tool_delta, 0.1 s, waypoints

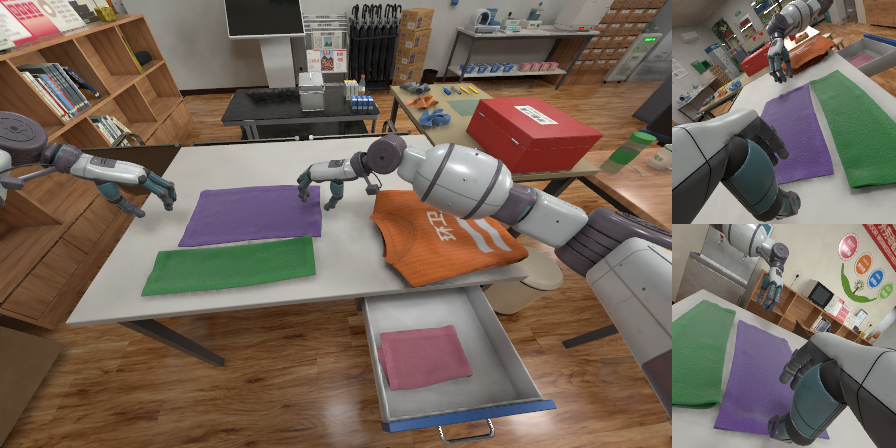R -58 463 500, -31 95 7, -91 -31 27, 52, tips 21 22 153, 29 94 154, 6 94 155. L -507 437 443, 8 100 1, -92 7 -38, 52, tips 21 -22 153, 30 -95 155, 6 -94 154. Base. Head -6 49. Camera 1348, 0 75 66, 100 0 0

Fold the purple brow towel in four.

R499501500503498511501t500498500i500500499m500500500 L497497500500498489501t500500500i500500501m499500500 B499500500 E498503
